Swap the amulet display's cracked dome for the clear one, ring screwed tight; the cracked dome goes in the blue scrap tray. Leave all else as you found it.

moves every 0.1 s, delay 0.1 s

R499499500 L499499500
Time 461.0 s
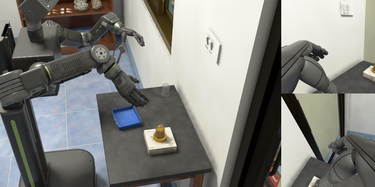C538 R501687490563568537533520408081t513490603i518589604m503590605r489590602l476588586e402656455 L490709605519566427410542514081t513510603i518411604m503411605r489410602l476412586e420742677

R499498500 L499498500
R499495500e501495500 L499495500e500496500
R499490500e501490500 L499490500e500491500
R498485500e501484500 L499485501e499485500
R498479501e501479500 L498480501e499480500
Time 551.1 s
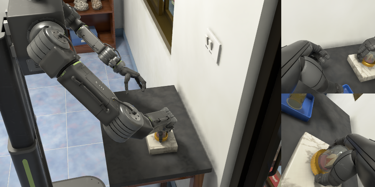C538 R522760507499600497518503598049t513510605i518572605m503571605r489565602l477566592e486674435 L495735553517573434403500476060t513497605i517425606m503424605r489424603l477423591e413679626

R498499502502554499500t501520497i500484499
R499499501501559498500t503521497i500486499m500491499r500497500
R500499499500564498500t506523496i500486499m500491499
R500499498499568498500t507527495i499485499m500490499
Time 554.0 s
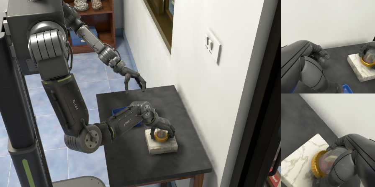C538 R522760508500600499592500540063t513501605i518577605m503577606r490577602l477577591e453699445 L495735553517573434403500476060t513497605i517425606m503424605r489424603l477423591e413679625

R499499497501435501500
R501499495501437501500
R503498493501439501500
R504497494501440501500
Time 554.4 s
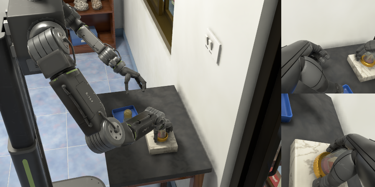C538 R521761509500600498541502591063t513501605i518577605m503577606r490577602l477578591e472686433 L495735553517573434403500476060t513497605i517425606m503424605r489424603l477423591e413679625

R503497497502438501500
R501497501502435501500
R500497502502433502500m501499500
R499497502502433502500
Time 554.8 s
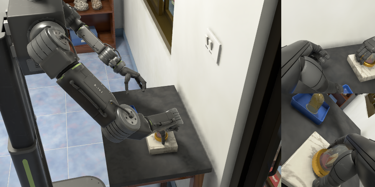C538 R522761507501600498473502596063t513501605i518577605m503577605r490577602l477578591e484679440 L495735553517573434403500476060t513497605i517425606m503424605r489424603l477423591e413679625

R499497502501433502500
R498497502501438502500e522485575
R499496501500456501500
hold
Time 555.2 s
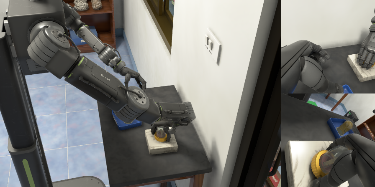C538 R522761508500600500416499555063t513501605i518577605m504576605r490577602l477578591e491678461 L495735553517573434403500476060t513497605i517425606m503424605r489424603l477423591e413679625

hold
hold
R499499499500499500500
R499499499
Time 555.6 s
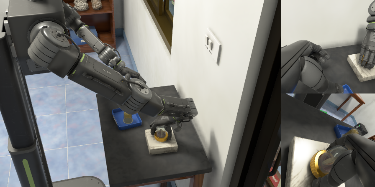C538 R522760508500600500410500543063t513501605i518577605m504576605r490577602l477578591e493675468 L495735553517573434403500476060t513497605i517425606m503424605r489424603l477423591e413679626

hold
hold
Rt500506500i500494500m500494500r500494500l500494501
R500499500t500511500i500489500m500489500r500489500l500490501
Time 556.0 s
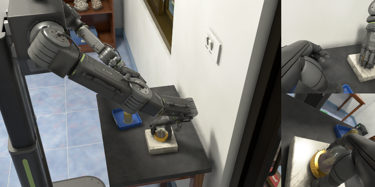C538 R522760508500600500410500543062t513502605i518577605m504576605r490577602l477578591e493675468 L495735553517573434403500476060t513497605i517425606m503424605r489424603l477423591e413679626

Rt500505500i500498500m500499500r500495500l500496501
R500499500500501500500t501515499i500494500m500498499r500497500l500499500
Rt501527496i499487499m500494499
Rt502533493i499482498m500490498
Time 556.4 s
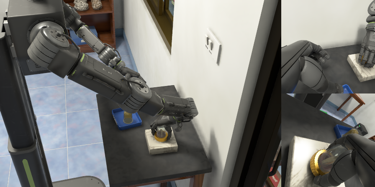C538 R523760508500600500410500543052t513508605i518573606m504572605r490569602l477571592e493675469 L495735553517573434403500476060t513497605i517425606m503424605r489424603l477423591e413679626

R498499500500513500500t502531493i499481498
R498499500500532499500t503533491i499478497m500486498r500496500l500496500
R498499499500551499500e491505438
R498499499500561500500m500487498
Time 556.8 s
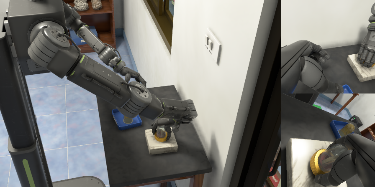C538 R523760508500600499420500560049t513510605i518572605m504571605r490567602l477569592e493676464 L495735553516573434403500476060t513497605i517425606m503424605r489424603l477423591e413679626

R498499499501565500500
R499499499501567500500t502530492i499480497m500489498e482498442
R499499499501564499500t501528494i499482498
R499499500501560499500t501525495i499483498m500490499e488493464
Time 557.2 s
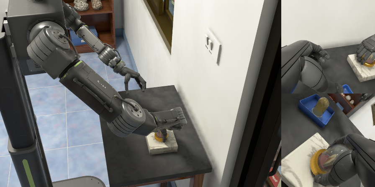C538 R523760507500600498479502598049t513510605i518572605m503571605r490565602l477567592e488677443 L495735553517573434403500476060t513497605i517425606m503424605r489424603l477423591e413679625

R498499500501555500500t500523496i499485499m501491499e482503474
R498499502502553500500t500521496
R498499502502553499500m501492499
R499499502501557499500i499486499m500492499
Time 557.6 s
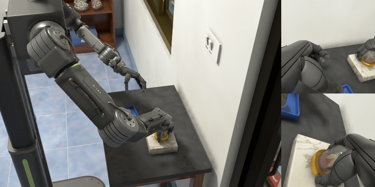C538 R522760508498600499540502592050t512509604i518571605m504571605r490565602l477567592e482677433 L495735553516573434403500476060t513497605i517425606m503424605r489424603l477423591e413678625

R500499501500562498500t503525496i499486499m500492499
R501499499499566498500t505527495i499485498m500491499
R501499499499568498500t506528495
R501499499499569499500e458536553
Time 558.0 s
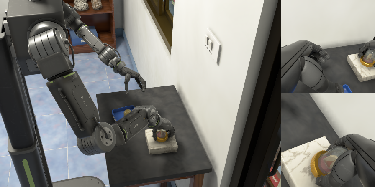C538 R522760508499600500588501547050t510508604i517570605m503570605r490565602l477567592e465691436 L494735553517573434403500476060t513497605i517425606m503424605r489424603l477423591e413679625

R500499499499569499500m501493499
R500499499498568499500i500486499
R501498500498568499500t504528495i500487499e480514579
R500499500498555500500e480508575
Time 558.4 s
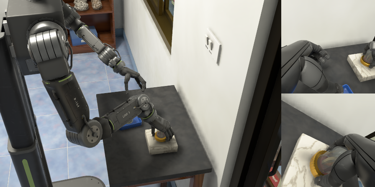C538 R522760508499600501596501473050t512507604i518570605m504569605r490565602l477567592e453701453 L494735553517573434403500476060t513497605i517425606m503424605r489424603l477423591e413679625

R499499500499534500500
R497499500
R497499500499505500500
Rt505526495
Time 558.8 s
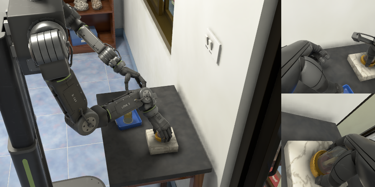C538 R523760508500600501579500439050t511508604i518570606m504570606r490565602l477567592e448704471 L495735553517573434403500476060t513497605i517425606m503424605r489424603l477423591e413679626

hold
Rt503519498i499489499m500494499
Rt500505500i500497500m500498500
Rt499499500i500500501m500501500r500501500l500501500
R499499500500499500500t499498500i500501500r500502500l500502500
